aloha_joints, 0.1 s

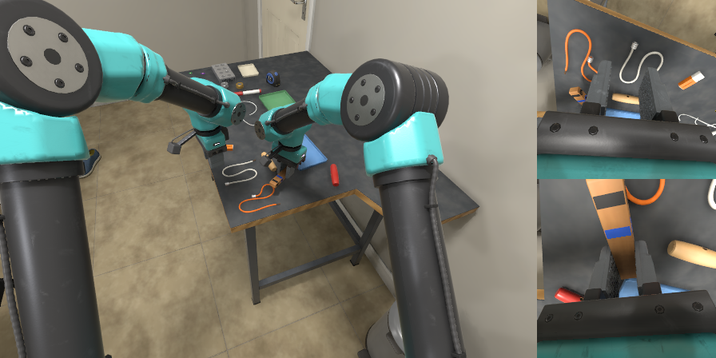R joints -20 55 88 -19 48 68, 673 -35 860, -6 7 -100, 56 83 2, 21. L joints -14 36 104 -26 48 -25, 621 173 959, 0 0 -100, 85 53 0, 34. Camera 49 2 1500, 67 2 -74, 3 -100 0
[-0.239, 0.630, 1.810, -0.457, 0.840, -0.438, 0.36, -0.341, 0.955, 1.535, -0.334, 0.832, 1.192, 0.22]

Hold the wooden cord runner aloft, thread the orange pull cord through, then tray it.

[-0.258, 0.640, 1.833, -0.466, 0.816, -0.421, 0.36, -0.332, 0.942, 1.510, -0.248, 0.877, 1.267, 0.01]
